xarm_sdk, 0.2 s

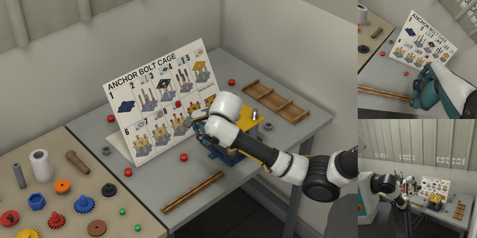R 512 -371 201, 0 0 -100, 67 -75 0, 19, tips 16 23 107, 17 69 108, 6 44 66, -10 42 58, -22 41 53. Base. Camera 261 690 1237, 22 -72 -66, -96 -27 -2
arm.set_servo_cartesian([512.2, -371.0, 200.6, 179.9, -0.1, 41.7])
arm.set_gripper_position(165)
arm.move_thumb(16.4, 22.9, 106.8)
arm.move_index(17.4, 68.8, 108.4)
arm.move_middle(6.0, 44.2, 65.7)
arm.move_ring(-10.5, 42.3, 58.1)
arm.move_little(-21.7, 41.3, 52.6)
base.move(0.0, 0.0, 0.0)

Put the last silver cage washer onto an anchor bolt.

arm.set_servo_cartesian([480.2, -425.3, 200.6, 180.0, -0.1, 38.2])
arm.set_gripper_position(134)
arm.move_thumb(15.9, 24.0, 106.0)
arm.move_index(18.0, 64.8, 107.1)
arm.move_middle(6.0, 43.7, 67.0)
arm.move_ring(-10.4, 41.5, 59.0)
arm.move_little(-20.9, 40.5, 53.5)
